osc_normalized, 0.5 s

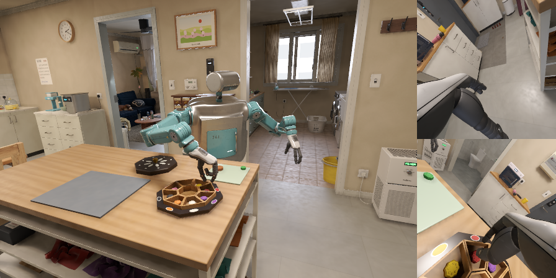R 644 -234 920, 0 0 -100, 58 81 0, 6, tips 15 31 124, 16 62 125, 6 43 74. L 333 387 815, -19 0 -98, -98 0 19, 96, tips 15 12 123, 21 -106 124, 4 -106 125. Base. Camera 1460 -458 1337, -92 26 -28, 28 96 -4

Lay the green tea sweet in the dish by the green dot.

[-0.382, 0.536, 0.045, 0.004, -0.001, -0.192, 0.86, 0.000, 0.000, 0.000, 0.000, 0.000, 0.000, 0.000, 0.000, 0.000, 0.000, 0.000, 0.000, 0.000, 0.000, 0.000, -1.00, 0.000, 0.000, 0.000, 0.000, 0.000, 0.000, 0.000, 0.000, 0.000, 0.000, 0.000, 0.000]
